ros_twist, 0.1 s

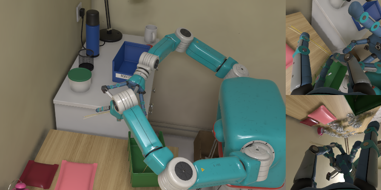R 553 69 267, 32 82 -47, -44 57 69, 24, tips 0 -19 123, 95 0 110, 0 19 123, -95 0 110. L 573 104 253, 19 -64 -74, 14 -73 67, 6, tips 0 9 123, 78 0 121, 0 -10 123, -80 0 121. Camera 439 1081 1068, 4 -80 -59, -99 -11 9

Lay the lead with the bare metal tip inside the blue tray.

right_twist: {linear: {x: 0.006, y: 0.016, z: -0.012}, angular: {x: 0.00, y: 0.00, z: 0.00}}
right_gripper: {position: 0.024}
right_thumb: {thumb_x: 0.000, thumb_y: 0.000, thumb_z: 0.000}
right_index: {index_x: 0.000, index_y: 0.000, index_z: 0.000}
right_middle: {middle_x: 0.000, middle_y: 0.000, middle_z: 0.000}
right_ring: {ring_x: 0.000, ring_y: 0.000, ring_z: 0.000}
left_twist: {linear: {x: -0.002, y: -0.001, z: 0.008}, angular: {x: -0.08, y: 0.01, z: 0.01}}
left_gripper: {position: 0.000}
left_thumb: {thumb_x: 0.000, thumb_y: 0.000, thumb_z: 0.000}
left_index: {index_x: 0.000, index_y: 0.000, index_z: 0.000}
left_middle: {middle_x: 0.000, middle_y: 0.000, middle_z: 0.000}
left_ring: {ring_x: 0.000, ring_y: 0.000, ring_z: 0.000}
